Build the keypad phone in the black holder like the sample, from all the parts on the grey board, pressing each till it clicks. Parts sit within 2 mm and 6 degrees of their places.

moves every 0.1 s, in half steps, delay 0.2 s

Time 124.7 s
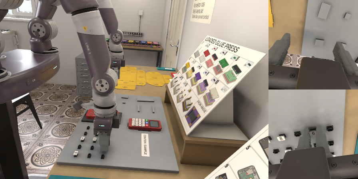C523 R486603369500600500498500400015e458482370 L482586475500600500498500400094e446468472

R487452537
R476462568
R468478590
R465492597
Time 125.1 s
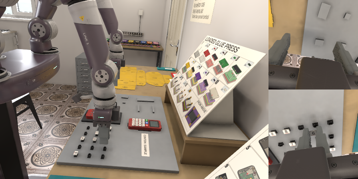C523 R484595374500600500498500400015e452475375 L482586475500600500498500400094e446468472

R465500602
R465500602
R464500599
R464502592
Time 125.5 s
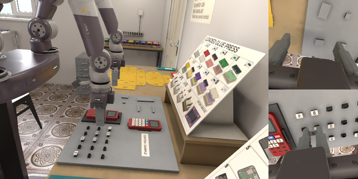C523 R477593394500600499498499400015e448473389 L482586475500600500498500400094e447468472

R474512567503502499500
R484520542
R492516519
hold
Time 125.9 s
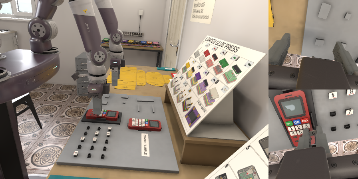C523 R471595411501600499497499400015e446475399 L482586475500600500498500400094e447468472

hold
hold
R496504499500498500500
R496508499
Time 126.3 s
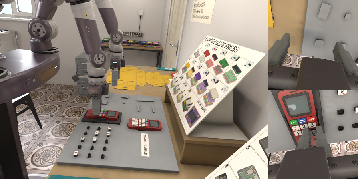C523 R470596413500600500497500400015e446475400 L482586475500600500498500400094e446468472

R498508499
R498506499500500500505
R498504499
R498500499
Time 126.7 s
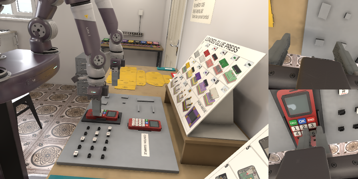C523 R470598413500600500498500400020e447477400 L482586475500600500498500400094e446468472

R498494499
R498490499500500500480
hold
hold
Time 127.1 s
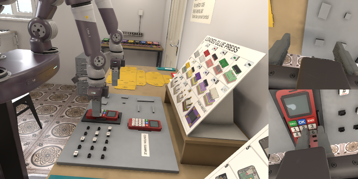C523 R470598413500600500498500400018e447476400 L482586475500600500498500400094e446468472

R498498499
R498500499
R498506499
R498514499
R498516499
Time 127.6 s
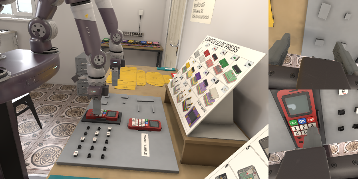C523 R470598413500600500498500400000e447477400 L482586475500600500498500400094e446468472

R498520499
R498520499
hold
hold
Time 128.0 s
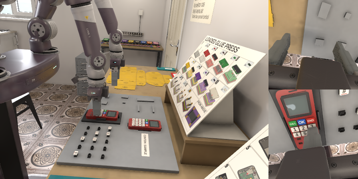C523 R470598413501600500498500400000e447477401 L481586475500600500498500400094e447469472

R499502497
R500484490
R505472467
R509468441500500500524
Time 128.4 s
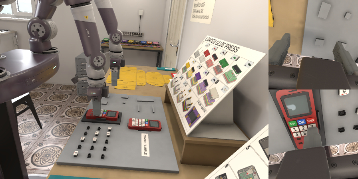C523 R470597412500600500498500400000e447476400 L482586475500600500498500400094e447469472

R512480421
R515492414
R515506418
R512518429
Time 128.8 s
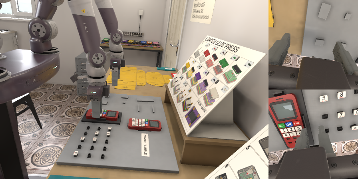C523 R473593399500600500498500400024e448473389 L482586475500600500498500400094e446468472

R506526456
R501530481
R498520496
hold
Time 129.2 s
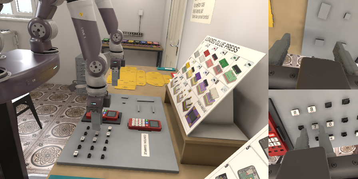C523 R476597387500600500498500400024e452476383 L482586475500600500498500400094e446468472

hold
hold
R498508499
R497516498
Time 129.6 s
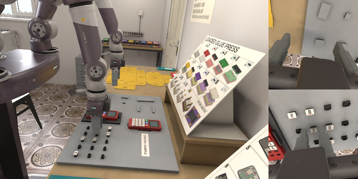C523 R476599387500600500498500400024e452477383 L482586475500600500498500400094e446468472

R497516498
R498508499501500498500
hold
R497500501
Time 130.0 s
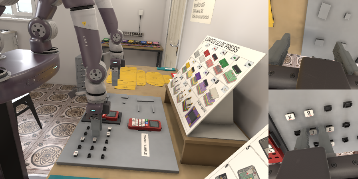C523 R476602387500600500498500400024e454480383 L482586475500600500498500400094e446468472

R497500501
R497500501500500500489
hold
R498498499
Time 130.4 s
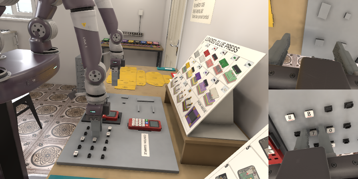C523 R475603387500600500498500400015e454480383 L482586475500600500498500400094e446468472

hold
R497486501
R498464503500500500497
R494452523
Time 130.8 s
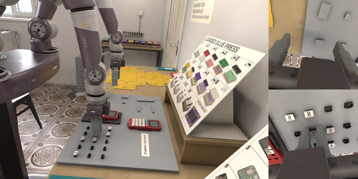C523 R475602387500600500498500400015e453479383 L482586475500600500498500400094e446468472

R486458556
R480472583
R474488599
R475498601
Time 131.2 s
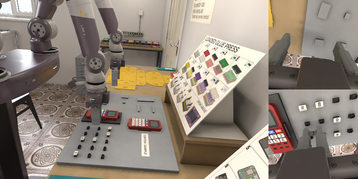C523 R473593397501600500498500400015e447472390 L482586475500600500498500400094e446468472

R475500601
R480506583502502501500
R485518558
R491518530
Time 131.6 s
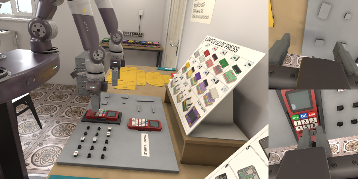C523 R468594417500600499497499400015e443474403 L482586475500600500498500400094e447468472

R495510511
hold
hold
hold
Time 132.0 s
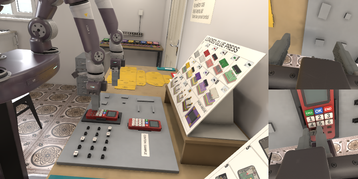C523 R467596422500600500497500400015e443476406 L482586475500600500498500400094e447468472

R498504499
R498508499500498500500
R498508499
R498506499500500500505
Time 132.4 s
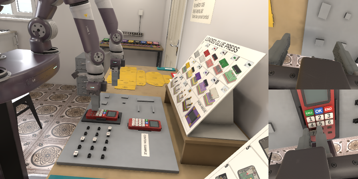C523 R467597422500600500498500400015e444477406 L482586475500600500498500400094e446468472

hold
hold
hold
R498498499
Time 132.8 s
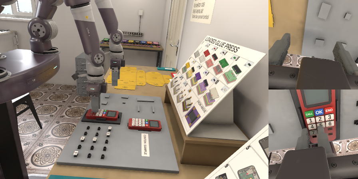C523 R467598422500600500498500400020e444478406 L482586475500600500498500400094e446468472

R498494499
R498490499501500498480
hold
hold
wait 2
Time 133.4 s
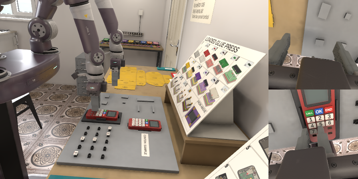C523 R467597422501600500498500400020e444477406 L482586475500600500498500400094e447468472

hold
hold
R498506499
R498514499
R498516499
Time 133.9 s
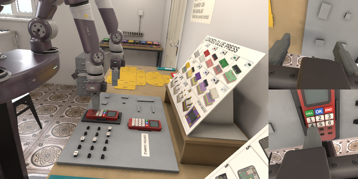C523 R467597422500600500498500400000e444477406 L482586475500600500498500400094e447468472

R498520499
R497522498
hold
hold
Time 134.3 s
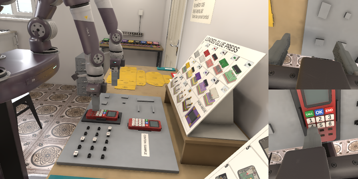C523 R467598422501600500498500400000e445478406 L481586475500600500498500400094e447469472

R498500496
R502482489
R516470465
R529470440500500500524
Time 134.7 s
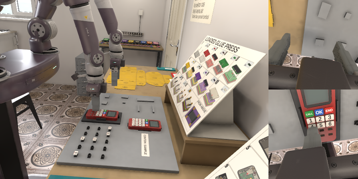C523 R467598421501600500498500400000e444477405 L482586475500600500498500400094e447469472

R538482422
R541494414
R544498411
R542500413
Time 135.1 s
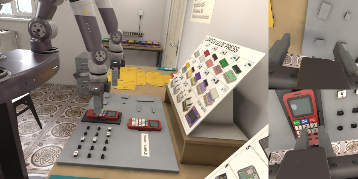C523 R474593409500600501498501400024e447474394 L482586475500600500498500400094e446468472

R539506418
R535514427
R523524452
R510530478
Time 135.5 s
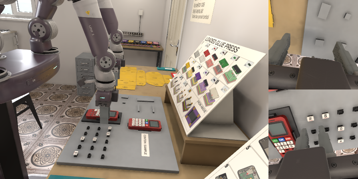C523 R483594391500600501498501400024e453476383 L482586475500600500498500400094e446468472

R502522494
hold
hold
hold
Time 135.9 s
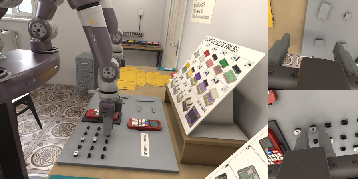C523 R486599387500600500498500400024e456480382 L482586475500600500498500400094e446468472

R497508501500498500500
R499516502
R499516502
R497510501
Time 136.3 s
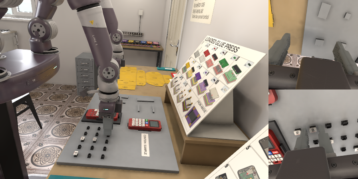C523 R486601387500600500499500400024e456481382 L482586475500600500498500400094e446468472

hold
hold
R498498499500500500489
hold
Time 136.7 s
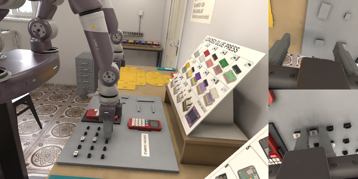C523 R486602387500600500499500400024e457482382 L482586475500600500498500400094e446468472

hold
hold
R497494501
R496476502500500500497
